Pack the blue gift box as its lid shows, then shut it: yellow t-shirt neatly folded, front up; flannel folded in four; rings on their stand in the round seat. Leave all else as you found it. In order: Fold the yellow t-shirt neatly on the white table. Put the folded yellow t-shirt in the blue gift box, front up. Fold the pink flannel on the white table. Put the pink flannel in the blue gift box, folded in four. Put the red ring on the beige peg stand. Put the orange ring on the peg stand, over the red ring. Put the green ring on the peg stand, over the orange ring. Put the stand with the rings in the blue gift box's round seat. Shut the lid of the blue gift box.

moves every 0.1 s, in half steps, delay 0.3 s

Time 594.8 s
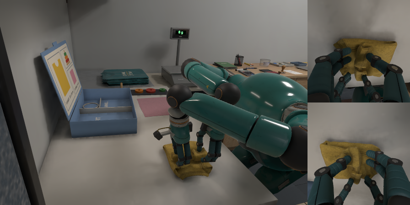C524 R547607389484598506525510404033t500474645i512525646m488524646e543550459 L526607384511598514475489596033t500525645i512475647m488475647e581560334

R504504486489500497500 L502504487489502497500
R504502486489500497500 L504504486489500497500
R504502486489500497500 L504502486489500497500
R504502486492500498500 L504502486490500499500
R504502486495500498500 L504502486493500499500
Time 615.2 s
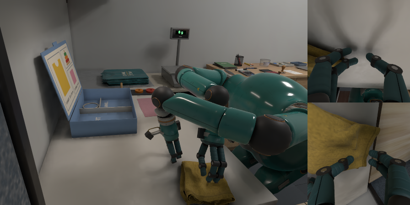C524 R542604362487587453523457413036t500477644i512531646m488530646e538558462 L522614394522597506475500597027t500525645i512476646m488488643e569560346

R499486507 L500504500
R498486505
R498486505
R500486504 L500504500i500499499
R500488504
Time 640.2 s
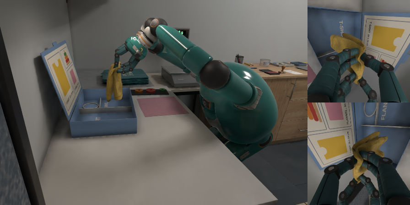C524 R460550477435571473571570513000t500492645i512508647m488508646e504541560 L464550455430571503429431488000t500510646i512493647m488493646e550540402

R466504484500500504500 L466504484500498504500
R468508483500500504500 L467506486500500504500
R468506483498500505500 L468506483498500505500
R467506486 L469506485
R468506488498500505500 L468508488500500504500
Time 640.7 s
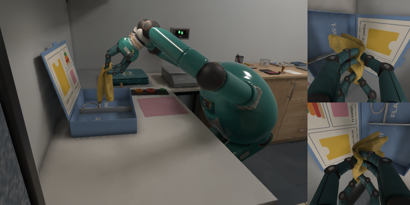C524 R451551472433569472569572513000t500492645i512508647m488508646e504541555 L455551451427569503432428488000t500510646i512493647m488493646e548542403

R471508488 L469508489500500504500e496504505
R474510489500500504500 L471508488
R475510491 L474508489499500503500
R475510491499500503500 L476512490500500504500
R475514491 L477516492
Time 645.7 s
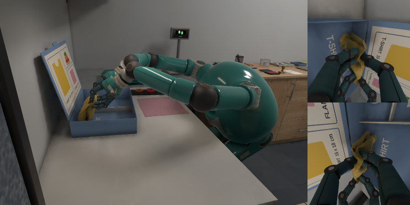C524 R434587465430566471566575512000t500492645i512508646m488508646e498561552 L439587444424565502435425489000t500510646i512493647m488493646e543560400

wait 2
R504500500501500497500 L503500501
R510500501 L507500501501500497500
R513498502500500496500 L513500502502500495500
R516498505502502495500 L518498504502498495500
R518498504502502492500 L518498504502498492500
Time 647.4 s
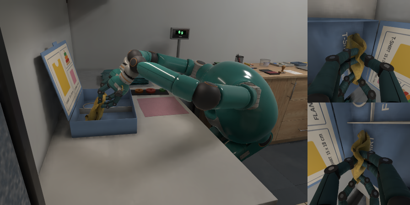C524 R444587467440576474575564513000t500492645i512508646m488508646e498559553 L448587445434575504425435486000t500510645i512493647m488493646e545557398

R518504504503500489500 L517504502503500489500
R514504504502500492500 L513502502502500492500
R510502501502500495500 L510502501501500493500
L505502502
hold
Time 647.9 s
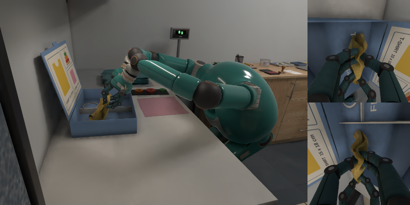C524 R449588468448582475581556514000t500492645i512508646m488508646e498559552 L453588446442581506419443485000t500510645i512493647m488493646e546557398

R500500500
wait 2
R503502501499500498500 L502502499
R503504501501500497500e499496503 L504504500501498497500
R505508502502500495500e500498500 L507508501500498496500
R508510502501500493500e501500502 L510510501501500493500e501494502
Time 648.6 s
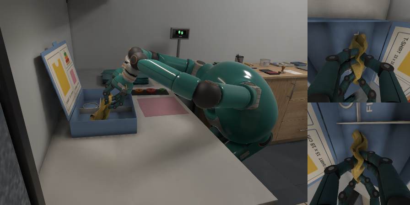C524 R451589468450583476583554515000t500492645i512508646m488508646e498559552 L455589447444583506417446485000t500510645i512493647m488493646e546556398

R511510503501498493500 L510510501502500492500
R510510501501498493500 L509510500502500492500
R510514501502500492500 L510514501501500493500
R510516501502500492500 L510514501501500493500
R510514501501500490500 L510512501501500490500
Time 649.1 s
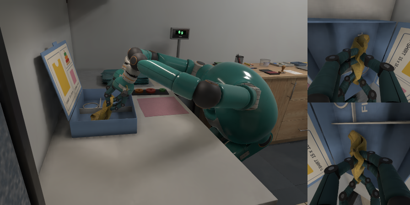C524 R453591469454586476585550515000t500492645i512508647m488509646e498559553 L457591447449586507415450484000t500510645i512493647m488493646e545556399

R510512501501500490500 L509512500501500490500
R507512501501500490500 L507514501501500490500
R507512501501500490500 L507514501503500489500
R507514501503498489500 L507514501503500489500
R507514501502498487500 L507514501502500487500
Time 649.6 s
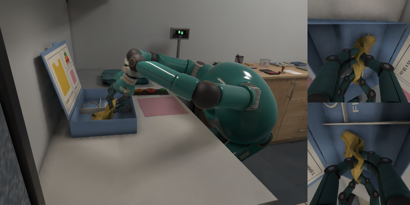C524 R456594469461589477589543516000t500492645i512508647m488509646e498560552 L459594447455589508411457484000t500510645i512492647m488493646e545557399

R507514501502500487500t500530481 L507514501501498488500
R507514501503500489500 L507514501501498488500
R507512501501500490500 L507512501501500490500
R503510501501500493500 L504510500502500492500
R503506501
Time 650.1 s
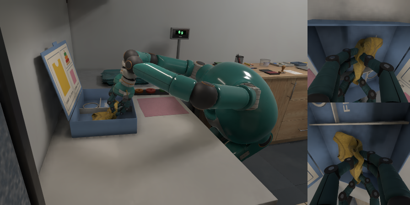C524 R458598469471593479593533517000t500492645i512508647m488509647e498562550 L462598447465593509407467483000t500510645i512492647m488492646e543558401

hold
hold
hold
hold
hold
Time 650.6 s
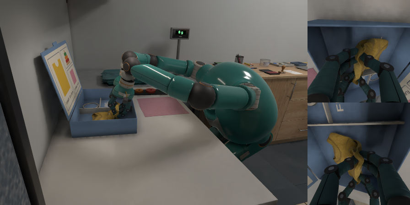C524 R459600469476595479594528517000t500492645i512508647m488509647e498563549 L463600448470595510406472482000t500509645i512492647m488492646e542559402

R500500500 L502502499
R501502502501500497500 L502504499
R503506501 L503506501501500497500
R504508500501500497500 L504508500
R505510502501500497500 L505510502500500496500
R505510502501500497500 L507510501
R505510502500500496500 L505510502501500497500
R505510502 L504510500503500496500
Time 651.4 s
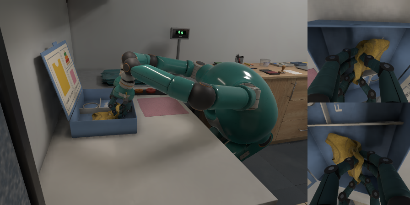C524 R460601469477595480595526517000t500492645i512508647m488509647e497563549 L463602448471595511405473482000t500509645i512492647m488492646e542559401

R505508502501502497500 L504510500502500495500
R503506501501502497500 L505508502
R503506501501500497500
L502502499
hold
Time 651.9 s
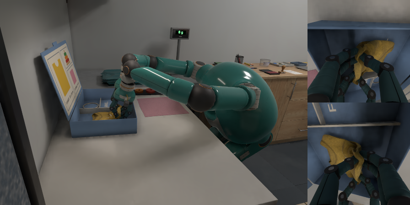C524 R461604470480596480596524517000t500492645i512508647m488509647e497565549 L465604448474596511404477482000t500509645i512492647m488492646e542560401

hold
hold
R500498500t500527483i500476488m500477488 L500500500499502498500t500472482i500523487m500522488
R500498500501500497500t500513492i500489494m500489494 L500498500501502497500t500486491i500510493m500509494
R500498500t500494499i500505498m500505498 L500498500501500497500t500504499i500494499m500494500
R500498500501500497500t500486501i500512500m500512500 L500498500501500497500t500513501i500487500m500487501
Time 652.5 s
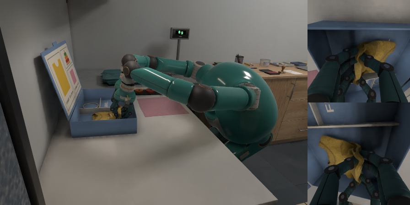C524 R461605470481596481596522517000t500492645i512508647m488509647e497565549 L466605448475596511404477483000t500509645i512492647m488492646e542561401

R500498500501500497500t500485501i500513500m500513500 L500498500501500497500t500514502i500487501m500487501
R500498500501500497500t500488502i500510501m500510501 L498498501501500497500t500511501
R500498500501500497500t500496500i500504500m500503500 L498498501501500497500t500503500i500497500m500497500
R500498500501500497500t500501500i500501500 L501498502500500496500
R499498498501500497500t500502500i500499500m500499500 L501498502
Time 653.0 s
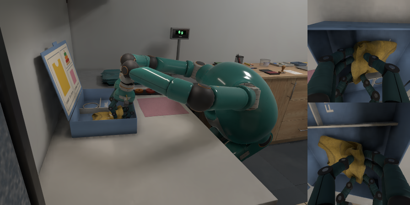C524 R462604470484597481597520517027t500477645i512521646m488521646e497565548 L466604448478597512403480483027t500523646i512479647m488479647e541561402

R499498498501500497500 L500498500501500497500
R500498500
hold
hold
hold
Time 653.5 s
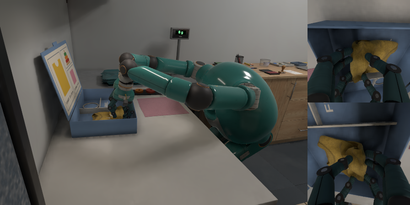C524 R462604470486597482597517517027t500478646i512521647m488522646e498565547 L466604448481597513403483483027t500523645i512478647m488478647e541560403

R500496500 L500494500
R502490499 L500488500
R503482501 L503480501
R504478500 L504476500
R505476502 L505474502499500503500
R507476501499498503500 L507476501
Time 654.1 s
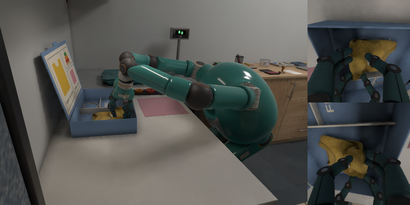C524 R462602470486597482597517517027t500478646i512521647m488521646e498564547 L466602448481597512403483483027t500523645i512478647m488478647e541560404

R510476501 L510478501499500503500
R510476501499500503500 L510478501499500503500
R508476502500500504500e503480510 L510476501499500503500
R509476504500500504500 L510476501499500503500
R509476504 L510476501499500503500
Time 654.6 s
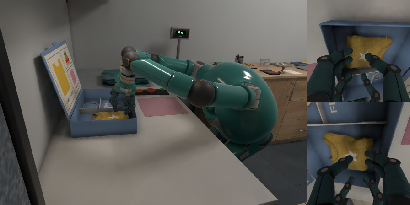C524 R464596470485597481597519518027t500478646i512521647m488521646e498561547 L468596448479597512403481483027t500523645i512478647m488478647e542557403

R508476502498500501500 L509476500
R509478504 L509476500501500502500
R508478507499500503500 L510476497
R507476508 L510478497499500503500
R508476507 L509478495
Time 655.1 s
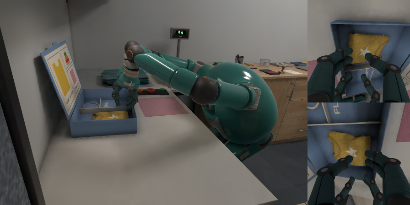C524 R466589471482596481596522518027t500478646i512521647m488521646e499557549 L470589448476596511404478483027t500523645i512478647m488478647e544554402

R508476507501500502500 L509476495
R507478508 L509478495501500502500
R504482507 L507482496
R503488505498500501500 L504486495
R502494504 L503492496498500501500
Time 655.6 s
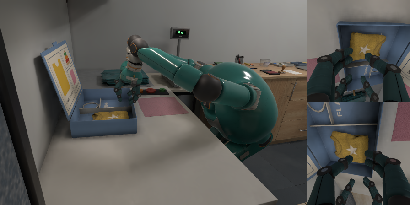C524 R468583473480596481596524518027t500478646i512521647m488521646e499554550 L473583447475596511404477483027t500523645i512478647m488478647e546551401

hold
R500500500
hold
R501500502502500499500t500496500i500504500m500504500 L501500502t500504500i500496500m500496500
R507500512 L511500512499498498500
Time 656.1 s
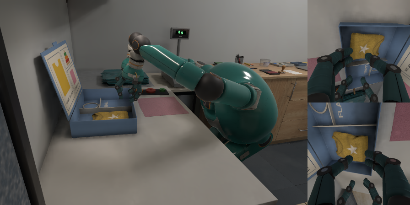C524 R469580474479596480595524517027t500478646i512521647m488521646e500553552 L474580447474596511404476483027t500523645i512478647m488478647e547550400

R515500528504500500500 L522500524498498496500e500490504
R525500546508500498500 L535502540494498494500e499484510
R531502558509500495500t500499500 L545502549493496492500
R534504563511500494500 L548504551493496490500
R534504563511500494500e502492546 L548504551491496491500
R535504561511500494500e509480550 L549506549491496491500
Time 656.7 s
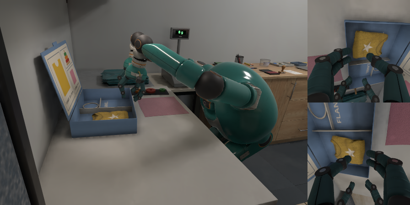C524 R472580480480597483596523518034t500474646i512525647m488525646e499552556 L478580451476597509404477483035t500527645i512475647m488475647e547548401

R535506561511500494500e511480549 L548506547493496492500
R535506561511500494500e509490545 L544506544493496492500
R536506558511500494500e511488546 L543508542493496492500
R537510560508500493500e517482552 L544510540497498490500
R537510560503500494500e518490558 L543512538501498493500
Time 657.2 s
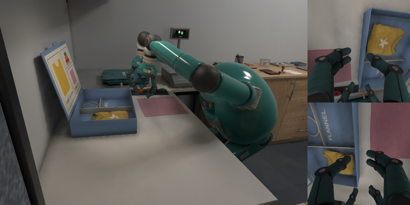C524 R482582497484598492596517520035t500473646i512525647m488525646e501549570 L492582465483598500403483480035t500527645i512475647m488474647e544545406

R536512558502498492500e515504558 L542514536501498493500
R536516558502498492500e513512554 L542516536502498492500
R538520557503498494500e517510557 L541520534503498494500
R539522556502498492500 L540522533503498494500
R539524556502498492500 L539524531502498492500
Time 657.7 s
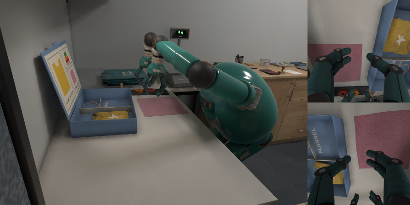C524 R492584513490599498597511521035t500473646i512525647m488525646e505547585 L504585475490599497403489478035t500527645i512475647m488474647e542543411

R537524555501498493500 L538526532502498492500
R538528554501498493500 L539528529501498493500
R537528552503498494500 L537528526502498495500
R530524543503498494500 L529524521502500495500
R521516530 L519518515502500495500
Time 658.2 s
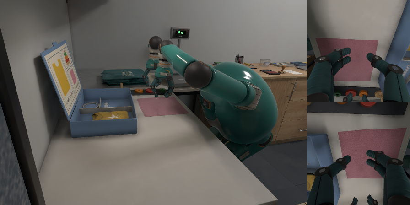C524 R503591530496600499597504523035t500473646i512525647m488525646e512551604 L516592485497600499403497476035t500527645i512475647m488474647e539545415

R512510514501500497500 L509510509
hold
R500500500
hold
R498500501 L500502500
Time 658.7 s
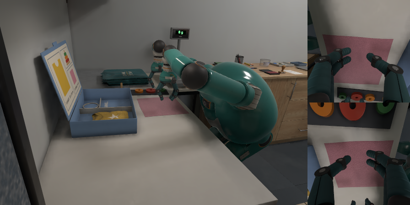C524 R510596538500600500597500524035t500473646i512525647m488525646e516553610 L522596489500600500403500475035t500527645i512475647m488474647e538546416

R499510498 L501510497e503498496
R499524498 L503522496
R497538499 L502536495
R497548499e500512509 L502548495
R497552499e502508508 L502550495
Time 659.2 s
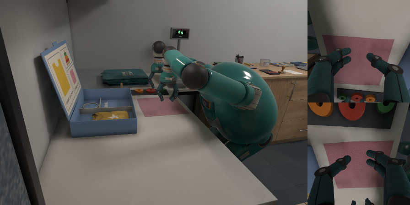C524 R510598538500600501597500524035t500473646i512525647m488525646e516553610 L522598489500600500403500475035t500527645i512475647m488474647e538546416

R497548499497500499500e501514506 L503550494
R500540500 L503540494
R500530500 L503528496
R500516500 L501516497
hold
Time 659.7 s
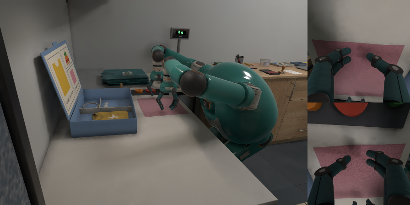C524 R509610538501600500597500524035t500473646i512525647m488525646e516557611 L523611487500600500403500475035t500527645i512475647m488474647e537552414

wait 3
R500502500 L500502500
R500506500 L500506500
R500508500 L500508500
R500506500 L501506502
R500506500 L501506502
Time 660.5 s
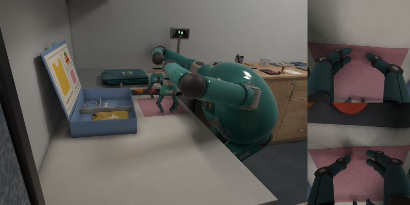C524 R509613538500600500597500524035t500473646i512525647m488525646e515558612 L523613487500600500403500475035t500527645i512475647m488474647e536554413

R500506500 L500506500
R500506500 L499506498
L499508498
hold
L499506498498500501500
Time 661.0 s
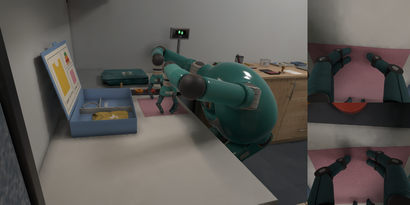C524 R509615538500600500597500524035t500473645i512525646m488525646e515559612 L523615487500600500403500475035t500527645i512475646m488475647e536555413

Ri500501501
hold
hold
Li500499501
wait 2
Rt500505500i500496500m500495500 Lt500495500i500504500m500505500
hold
Rt500505500i500495500 Li500504500
Rt500505500i500496500m500495500 Lt500495500i500504500m500504500
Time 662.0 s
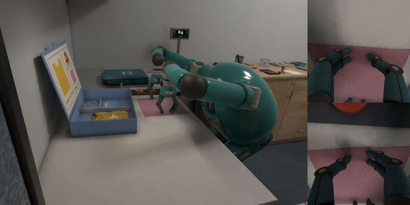C524 R509615538500600500597500524035t500473645i512525646m488525646e515559612 L523615487500600500403500475035t500527645i512475646m488475646e536555413

Rt500504500i500496500 Lm500504500
Rt500504500i500496500m500496500 Lt500496500i500504500m500504500
Rt500504500m500496500 Lt500496500i500503501m500504501
R501508502t500504500i500497500m500496500 Lt500496500i500503501
Rt500504501i500497501m500496501 Lt500496501i500503501m500504501
